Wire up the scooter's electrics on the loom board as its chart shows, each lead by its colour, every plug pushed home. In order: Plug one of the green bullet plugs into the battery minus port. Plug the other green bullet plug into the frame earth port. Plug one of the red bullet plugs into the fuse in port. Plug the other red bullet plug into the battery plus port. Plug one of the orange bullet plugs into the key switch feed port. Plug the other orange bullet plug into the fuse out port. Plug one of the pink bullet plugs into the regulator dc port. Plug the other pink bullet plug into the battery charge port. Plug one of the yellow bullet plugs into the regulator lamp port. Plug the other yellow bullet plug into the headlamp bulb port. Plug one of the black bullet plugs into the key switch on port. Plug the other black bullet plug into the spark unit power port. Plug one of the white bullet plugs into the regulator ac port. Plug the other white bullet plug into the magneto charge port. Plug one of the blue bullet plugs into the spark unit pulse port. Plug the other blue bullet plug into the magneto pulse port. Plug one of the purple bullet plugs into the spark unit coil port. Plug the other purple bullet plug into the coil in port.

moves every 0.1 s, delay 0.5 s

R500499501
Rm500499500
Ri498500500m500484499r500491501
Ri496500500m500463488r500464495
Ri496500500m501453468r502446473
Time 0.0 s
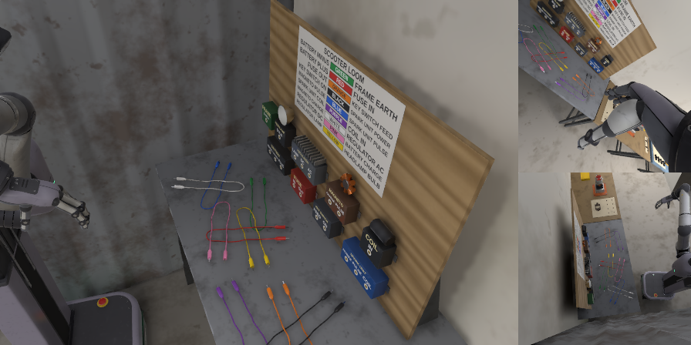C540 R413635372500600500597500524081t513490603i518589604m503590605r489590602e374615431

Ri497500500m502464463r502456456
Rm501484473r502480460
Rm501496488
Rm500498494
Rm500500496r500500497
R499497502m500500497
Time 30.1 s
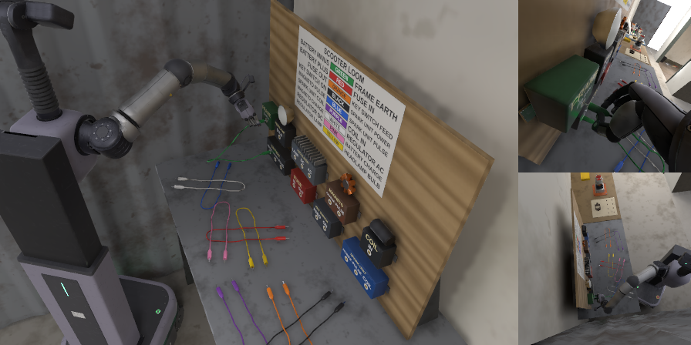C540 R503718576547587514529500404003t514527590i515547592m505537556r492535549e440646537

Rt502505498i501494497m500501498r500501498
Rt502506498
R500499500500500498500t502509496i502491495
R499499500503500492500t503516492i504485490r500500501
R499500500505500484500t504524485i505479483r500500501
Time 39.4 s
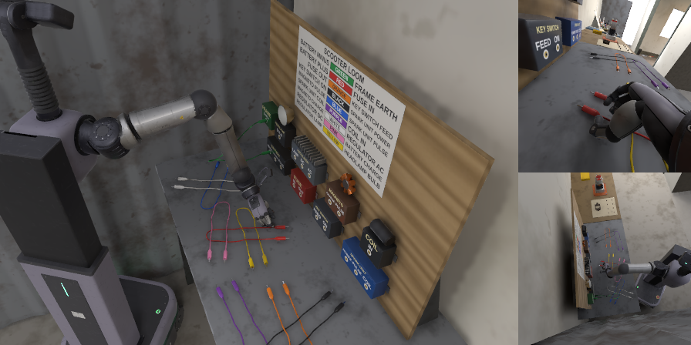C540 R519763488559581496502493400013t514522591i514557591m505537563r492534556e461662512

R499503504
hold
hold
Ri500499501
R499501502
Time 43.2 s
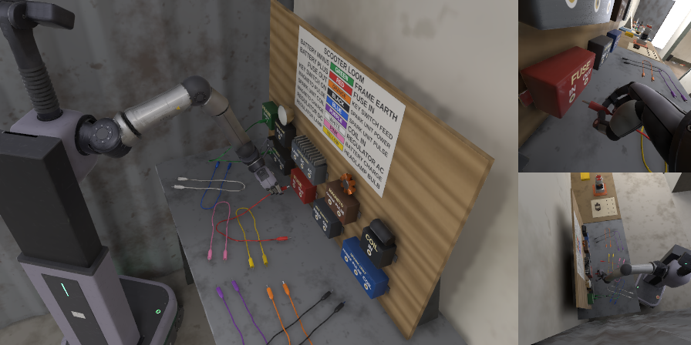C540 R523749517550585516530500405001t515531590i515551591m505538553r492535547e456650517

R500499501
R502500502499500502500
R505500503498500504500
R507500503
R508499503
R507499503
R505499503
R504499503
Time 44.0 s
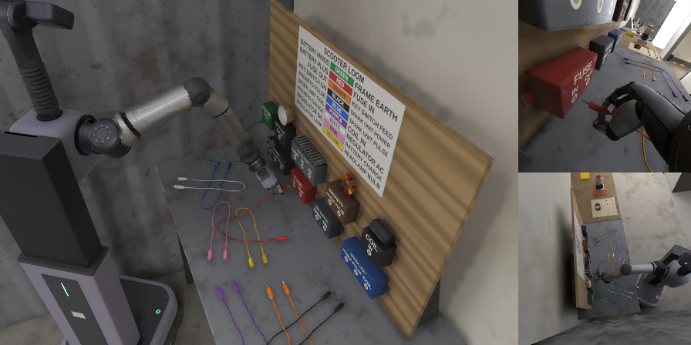C540 R523750517550585516530500405001t515531590i515551591m505538553r492535547e457651516

R503499502
R503498502500499499500
R503498503501499498500
hold
hold
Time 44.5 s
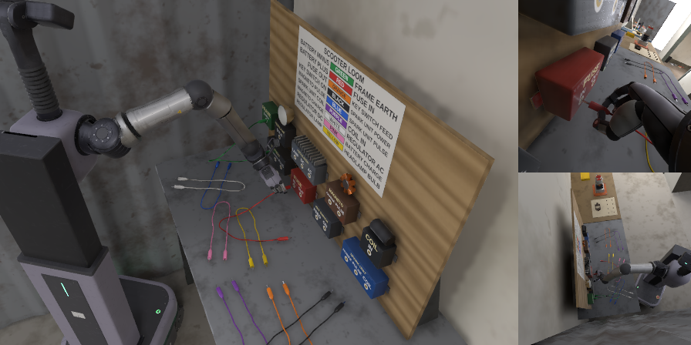C540 R526750518547587515530500405001t515531590i515551591m505538553r492535547e458653515

hold
hold
R500499501502499492500t501508496i501492497m500500501r500501500
R500499501505499485500t503515491i503486492r500500501
R499500501507499478500t504522485i505479486
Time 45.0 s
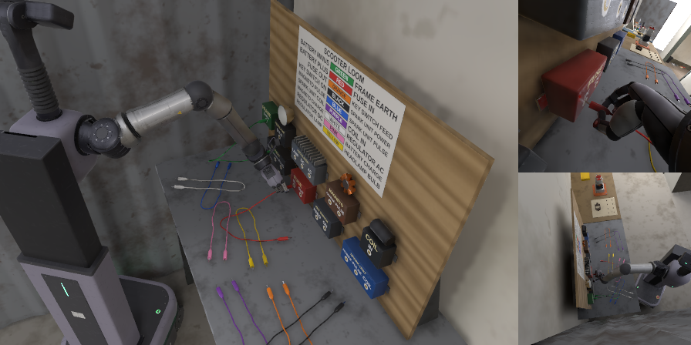C540 R527749519548586515531500405001t514531590i515551591m505538553r492535547e458653515

R499500501508500477500i505479485r500501500
R501500502506500482500i505478484r500501499
R503499503t504522484i505477483m500500499
R505499505
R506499506
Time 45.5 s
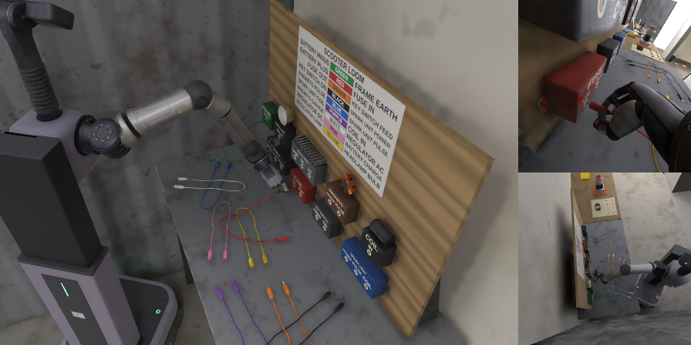C540 R528749519558579519531500405000t514532589i515551591m505538553r492535548e456654519

R507499507
R509499508
R510499509
R509499509
hold
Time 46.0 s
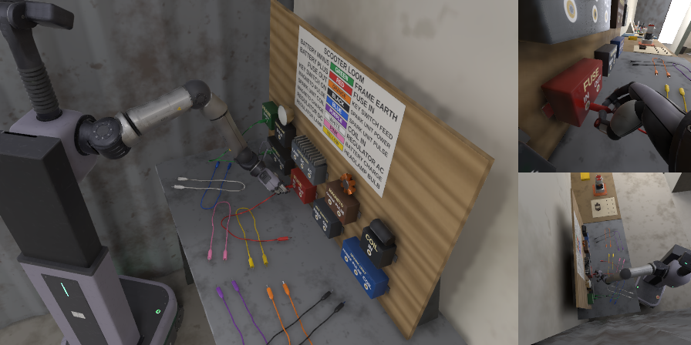C540 R529749520569568522531500405000t513533590i515551592m505538553r492536547e455657524

hold
hold
hold
R503499504
R500499500
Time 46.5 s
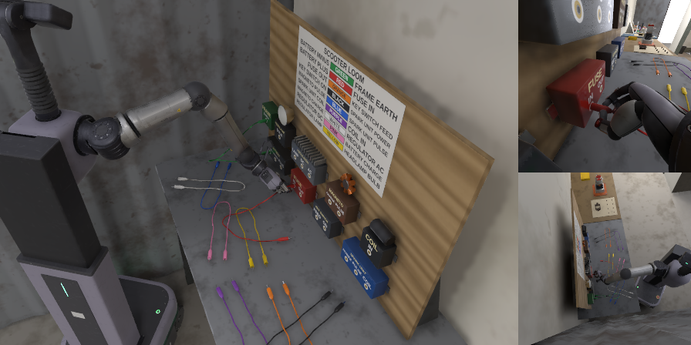C540 R530749521570568522530500405000t512533589i515552592m505538553r492537547e455658523

R498499499e497497504
R498499499e498498503
R498499499
Ri506476481
hold
hold
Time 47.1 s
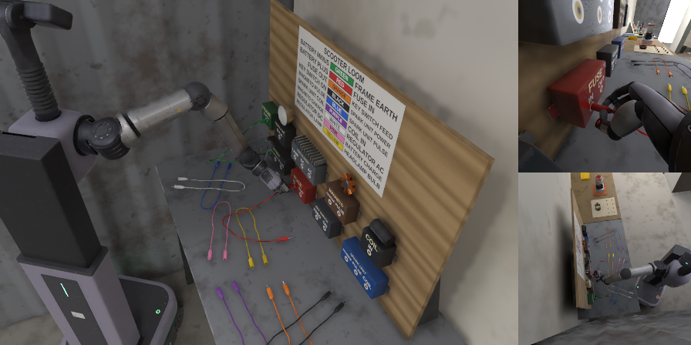C540 R530749521570568523531500405000t512533589i515552593m505538553r492537547e455658524

Rt505518488i505479485r500500499
Rt504515491i504482489m500501499
R498499499t504510494i503486492
R498499498t503510494
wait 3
Rt502510495i502489494m500499502r500500501
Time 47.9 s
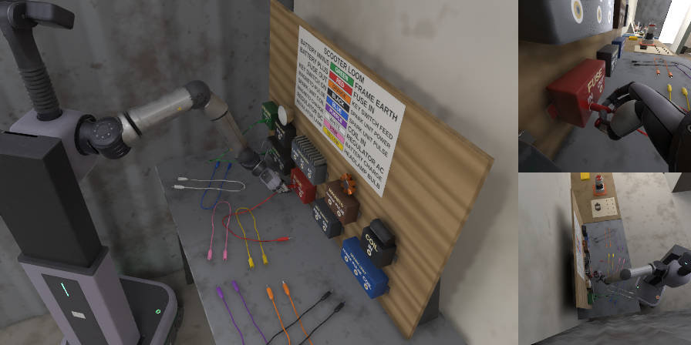C540 R530749520570568522531500405000t513533590i515551593m505538552r492537546e455657524

Rt501502498i501496496m500498505r500499504
Rt501493500i500503499m500500506r500499506
Rt500490501i499506499m500499508r500498508
Rt500490502i499507500m500499506r500498507
Rt500494500m500499504r500499506
Rt500499500i500501500m500500502
hold
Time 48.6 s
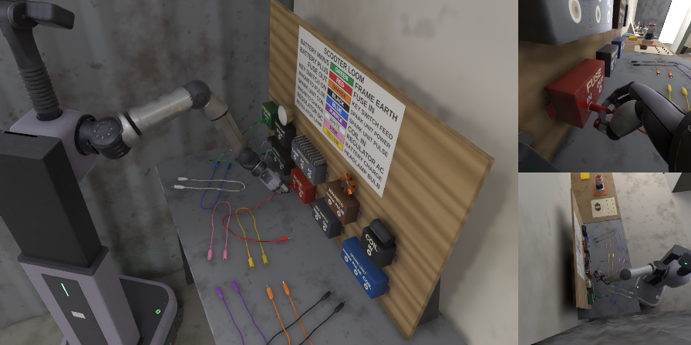C540 R530749520570568522531500405002t514530590i515551592m505537556r492535550e455657524

R496496498m500501501r500500501
R490490495m500501501
R480482486499501500500
R468473473498501501500r500500499
R462472457497503503500r500500498
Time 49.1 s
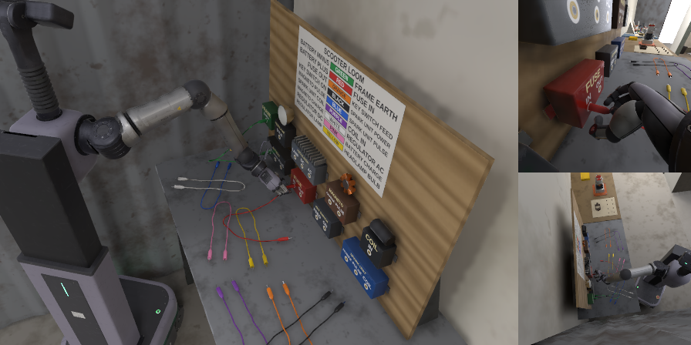C540 R529749520570568522531500405012t514522591i514557592m505536562r492534557e455657524

R461477442497504505500m500499500
R467488431496506507500
R475500425495506507500
R483514423495507508500
R490526425494507508500
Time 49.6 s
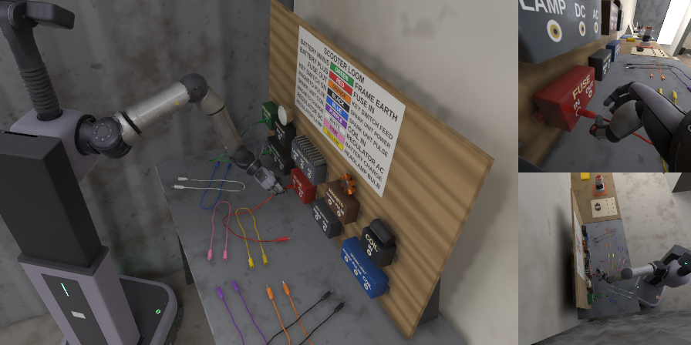C540 R522743513569569521530499405013t514522591i514557592m505537563r492534557e452648523

R497535435495506508500
R502539451496505506500
R504534468497504504500
R503522483
hold
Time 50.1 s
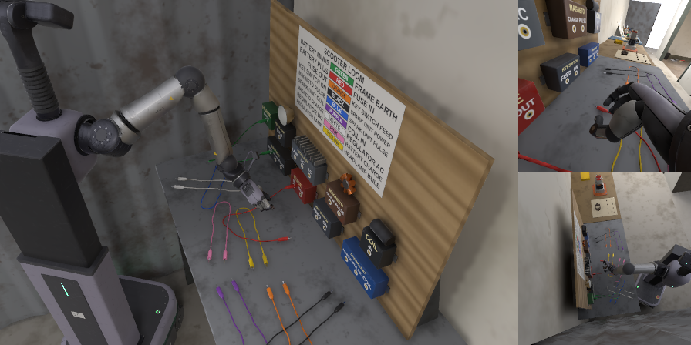C540 R513744486563576512523496403012t514522591i514557591m505536563r492534556e454644515

hold
hold
R499500500
hold
hold
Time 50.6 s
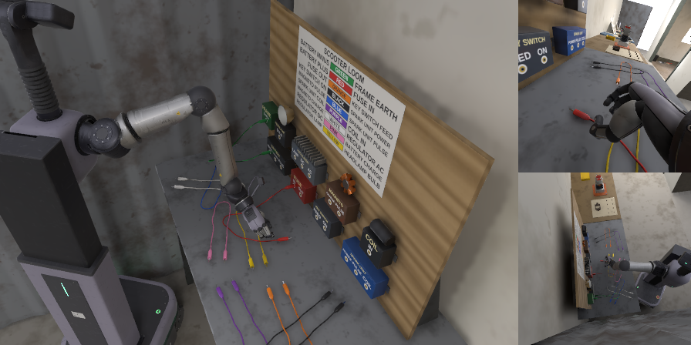C540 R514756472559580505519493402012t514522591i514557591m505536563r492534556e461654508

hold
hold
R499499501
R500499502
hold
hold
R499499501
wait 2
R511511502500501501500
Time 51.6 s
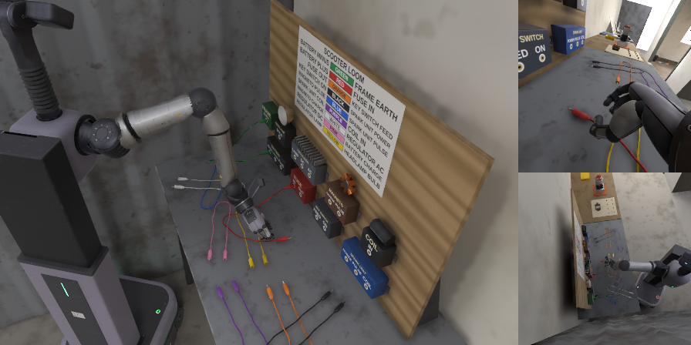C540 R514756472559580505518493402012t514522591i514557591m505536563r492534556e461655508

R522521503
R525528503
R521528502
R512521501
R505514500
R501508500
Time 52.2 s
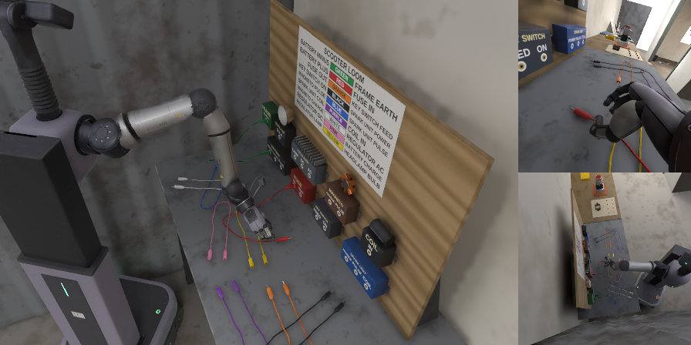C540 R518760473559581505518493402012t514522591i514557591m505536563r492534556e462658508

R500504500
hold
hold
hold
Rt499499500
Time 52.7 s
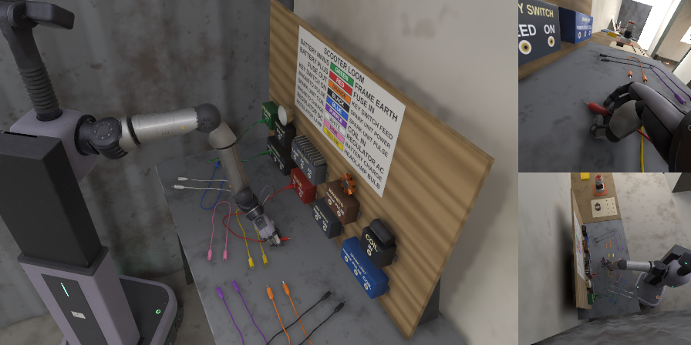C540 R522767473559581505518493402012t515522590i514557591m505536563r492534556e464666503

hold
Rt499503500i500496500
Rt500504501i501495500
hold
Ri501495500
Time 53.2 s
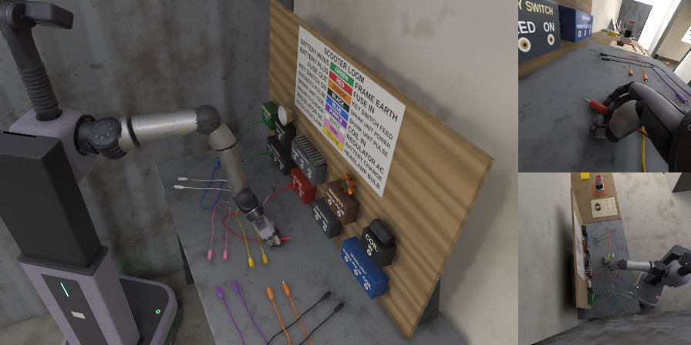C540 R522767473559581505518493402012t515523590i514557591m505536563r492534556e464666503

Rt499502500i500495500
Ri500495500
Rt499502500i500495500
Rt499499500i500499499
Rt500503499i501496498m500500499r500500499
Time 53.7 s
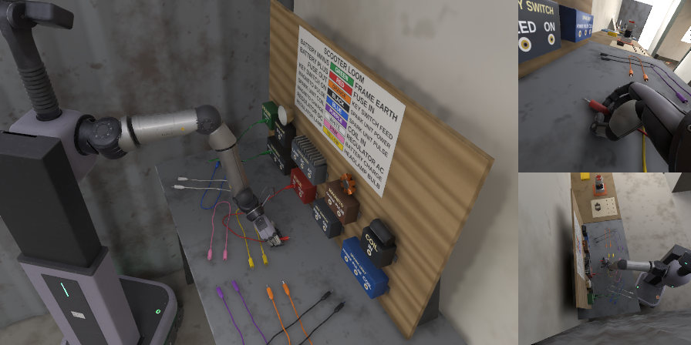C540 R522767474559581505518493402006t515526590i515552592m505536563r492534556e464666503

Rt500506498i501494497m500500497r500500497
R498498500t500507498i501493497
R498491501m500500497
R496481505i501493497m500500497r500500498
R491465517500499500500t500505498i501495497r500500498
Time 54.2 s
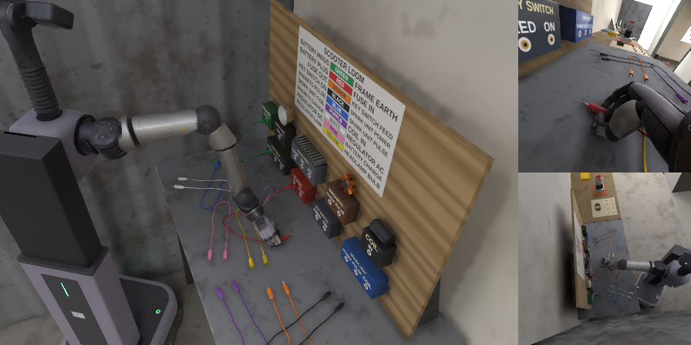C540 R522767474559581505518493402003t515527590i515548592m505536563r492534556e464666503

R483453530501499501500t500503499i501497499m500500497r500500498
R476451545501498501500r500500498
R471456555501497502500i501496498m500501498r500501498
R468466564501497502500t500504498
R468475569501496503500t500505498i500494497m500501499r500501499
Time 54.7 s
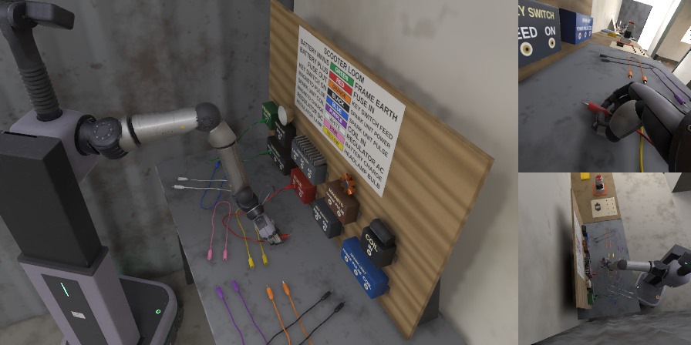C540 R521761476558581505518493402002t515527590i515547592m506536558r492534552e463662506

R470484573502496503500i501494497m500501498r500501498
R473490576502496503500t501506497
R478495578502496503500t501504499i501496498
R485500580501496503500t500503499m500499500
R497505579501496503500t500503499m500499502r500500501
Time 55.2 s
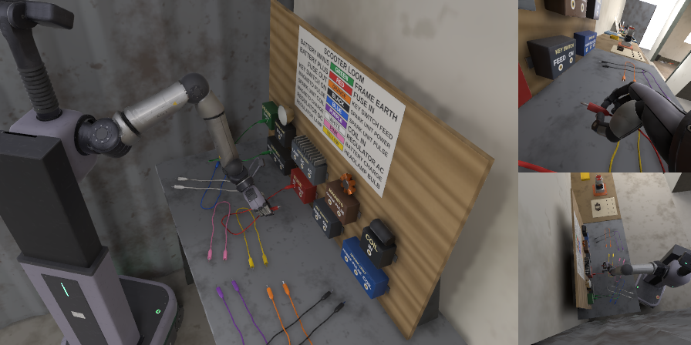C540 R511748496556582509522495403003t515527590i516547592m506537555r492535549e453646520

R509509574502496503500r500500502
R520511560i500497498
R525510543
R521507525501498501500t501504498i501496498
hold
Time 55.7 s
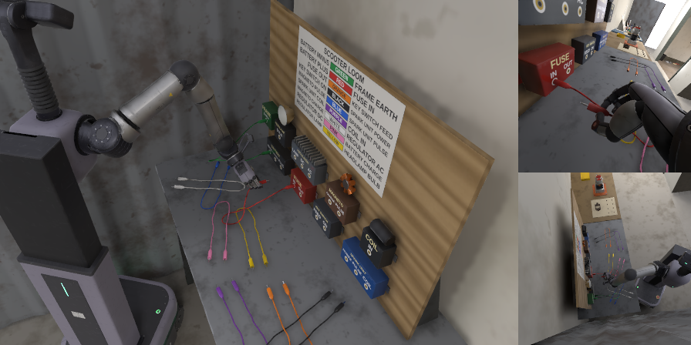C540 R504746525553584513527498404003t515527591i516547592m506537554r492535548e447643528

R505500504
Rt500503499
hold
hold
hold
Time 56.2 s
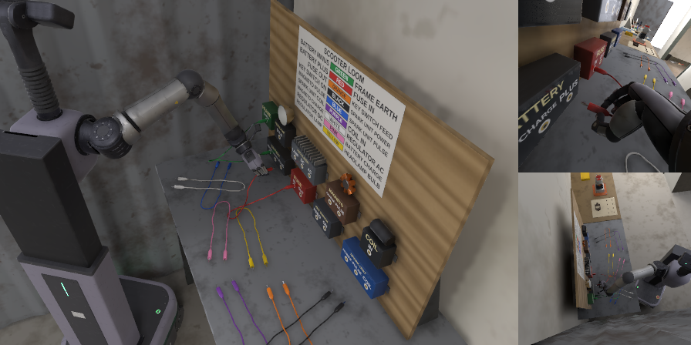C540 R511750542550585515530500405003t515527590i516547592m506537555r492535550e450653530

hold
hold
hold
hold
R502499498500503500500
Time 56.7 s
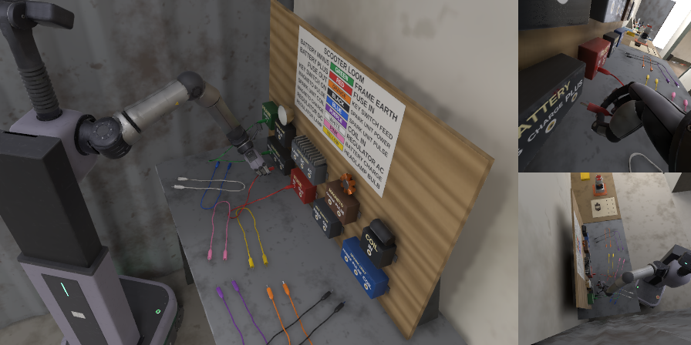C540 R512750543550585516531500405003t515527590i516547592m506537555r492535550e450653530

R506500498500505501500
R508500498
R508500500
R506499501
R505499502
R504499502
R504499502
R504498502
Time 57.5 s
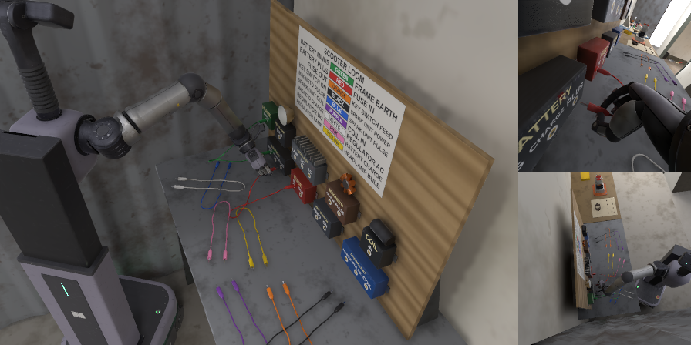C540 R514750542550586514527500404003t515527590i516547592m506537555r492535550e451655529

R503498502500500499500
R502498502
hold
Rt502504498i500496498
Rt502505498
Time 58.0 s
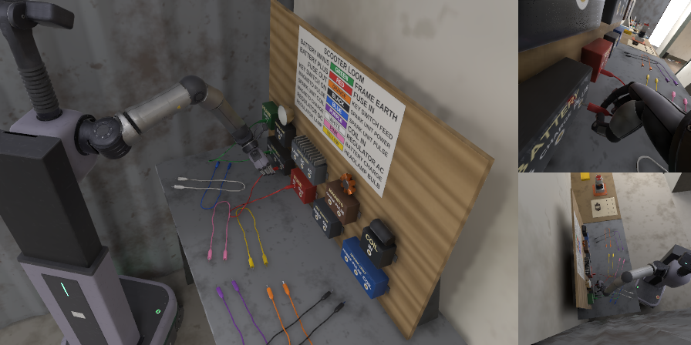C540 R516750543550586514526500404003t514527590i516547592m506537555r492535550e452656529

Rt502506498i500495497m500500499r500500499
Ri501494497m500501498r500500498
Rt502507498
R500499500t502507497r500501498
R500499500500500499500t502510496i502491495
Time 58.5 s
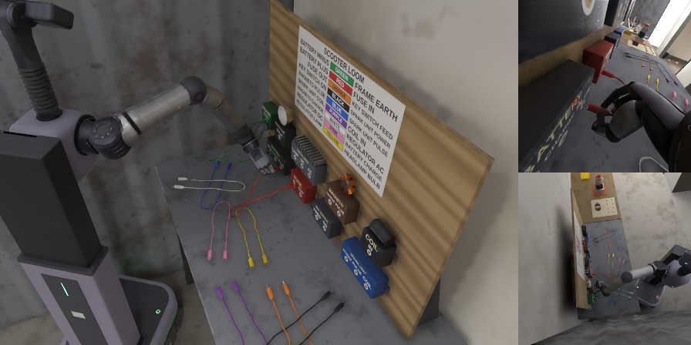C540 R517750544551585514526500404002t514527590i516547592m506537555r492535550e452656529

R500499500502500493500t503517491i503485490m500499501r500500501
R500499500504500485500t504524484i504479482
R500500500505500479500i504478481m500500499r500500501
R499500500506500478500t504521487i504480485r500500499
R501500501505500483500t504520488i504481486
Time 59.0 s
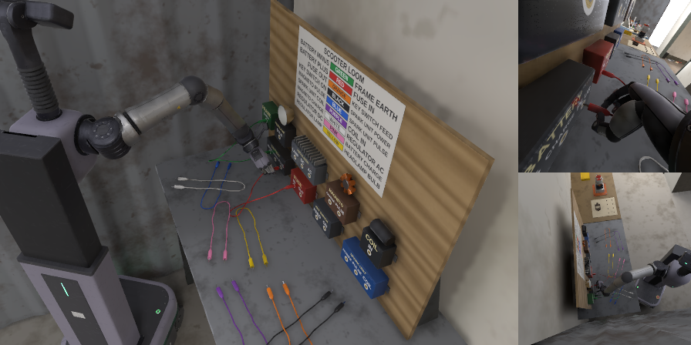C540 R517750544551585514526500404002t515528590i517547592m506538554r492536547e451656529

R503499503t505523485i505479483
R506499504t505525483i506477481
R507499505
R507499506
R508499507i506476480
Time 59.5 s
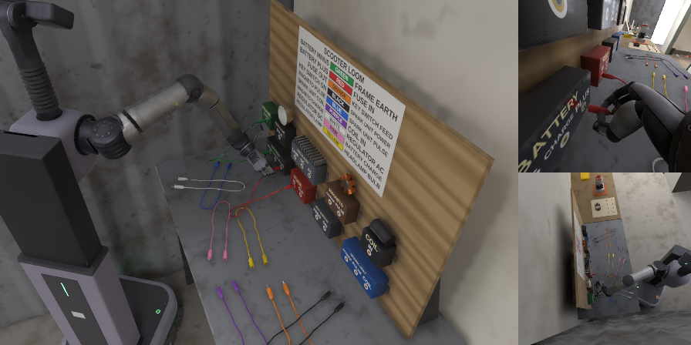C540 R517750544568571518526500404002t513528591i515547592m506538553r492536547e447658536

R509499508
R510500508
hold
R507500507
R507500507
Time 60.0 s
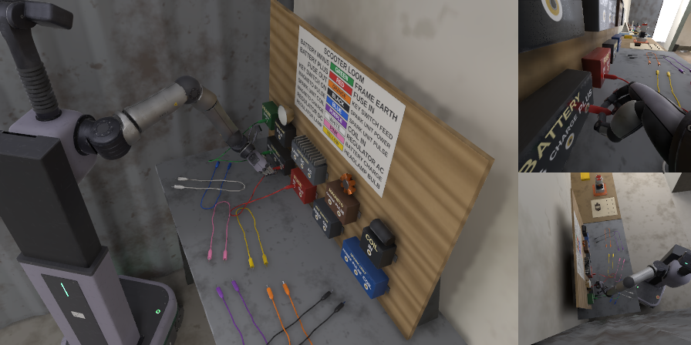C540 R519750545571568519526500403001t511529590i515547593m506538553r492536547e446661537

hold
hold
R503499503
R500499500
R498499498
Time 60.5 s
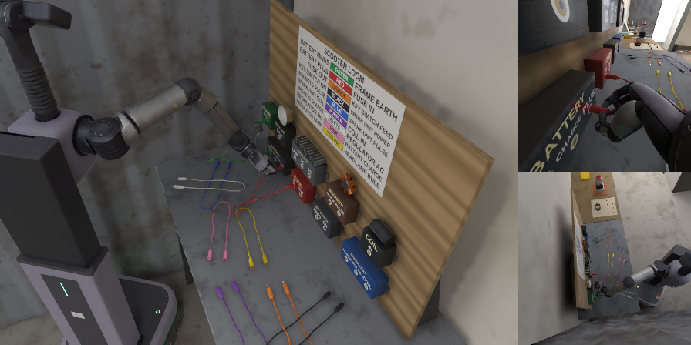C540 R520749545571568519526500403000t511530590i515547593m506538553r492536547e447662537

R497499498
R497499498
hold
Rt506521486i505478483r500501499
Rt505518490i504482487m500501498
Rt504513493i503485491
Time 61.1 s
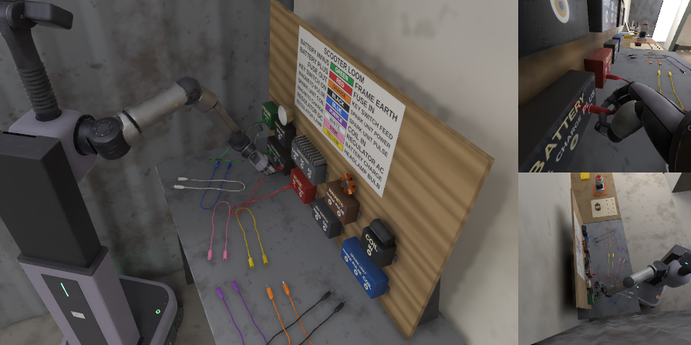C540 R520749545571568519526500403000t511530590i515547593m506538553r492536547e447660537

Rm500500499
R499498499i503486491m500500501
hold
Rt503513493i502488492m500499502r500499501
Rt503505497i501497496m500499504r500499504
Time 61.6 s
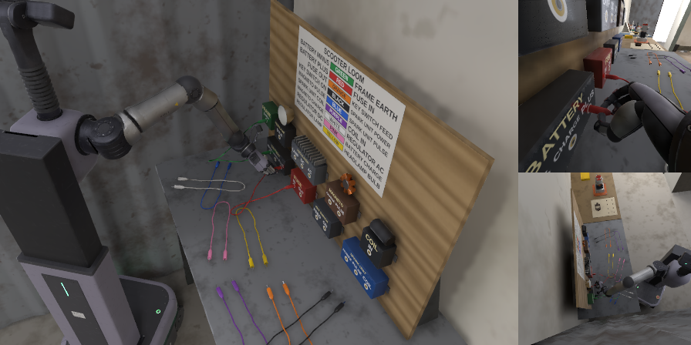C540 R519749545571568519526500404002t512528591i516546593m506539551r492537546e447660537

Rt502497500i499507498m500498508r500498507
Rt502494500i499510499m500500507r500499506
Rt501493500i498510500m500500505r500499506
Ri499506500m500500503r500499506
Rt500498500i499502500r500499505
hold
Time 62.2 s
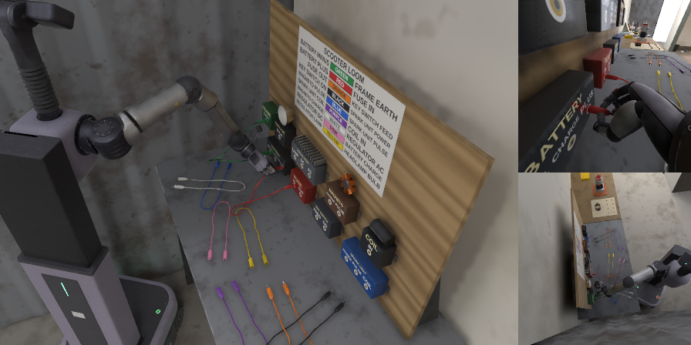C540 R519749545571568519526500404002t513528591i516547592m506537555r492536548e447660537

R496497499t500501500m499500501
R490491497
R479482493m499500501
R465470489m500500501r500500499
R452463485r500500498e475451501
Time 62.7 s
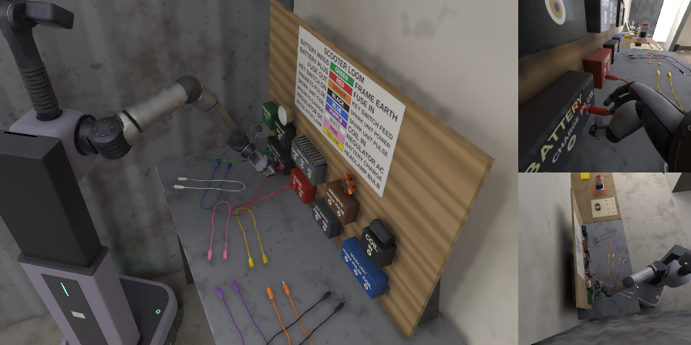C540 R519749545571568519526500404013t514521591i514557592m506536562r492533558e447660537

R444460480
R440467475
R439477471r500500499
R448487473
R466493481
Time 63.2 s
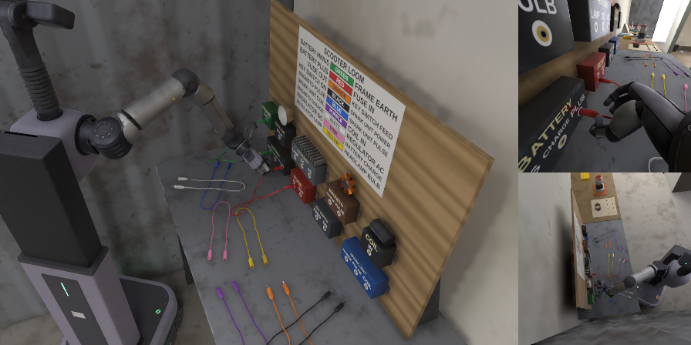C540 R511742542570568520527500404012t514522591i514557592m505536563r492534557e443650537

R482497490
hold
hold
hold
hold
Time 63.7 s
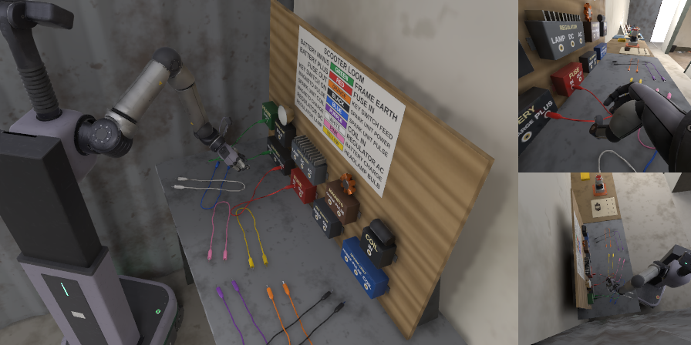C540 R490734533571568520527500404012t514522591i514557592m505536563r492534555e432636536

B498498496
B493493483
B486487466
B479480450
B474476439
B472473432
